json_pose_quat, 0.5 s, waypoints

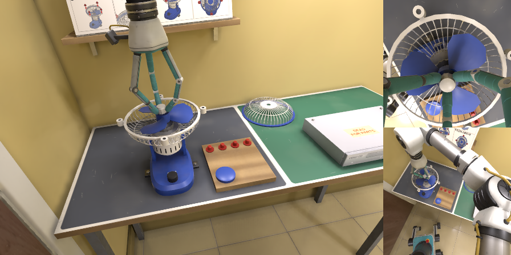R 621 -141 193, 0 -1 -100, 20 -98 1, 19, tips 0 -16 198, 15 7 199, -14 8 199. Base. Camera 182 62 454, 69 -45 -57, -59 -80 -8
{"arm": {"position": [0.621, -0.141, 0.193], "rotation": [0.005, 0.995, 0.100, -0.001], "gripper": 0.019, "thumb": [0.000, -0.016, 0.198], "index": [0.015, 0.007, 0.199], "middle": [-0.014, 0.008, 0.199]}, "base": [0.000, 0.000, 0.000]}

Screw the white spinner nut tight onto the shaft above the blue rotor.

{"arm": {"position": [0.621, -0.141, 0.194], "rotation": [0.005, 0.829, -0.560, -0.002], "gripper": 0.004, "thumb": [0.000, 0.001, 0.192], "index": [-0.011, -0.003, 0.189], "middle": [0.009, -0.006, 0.189]}}
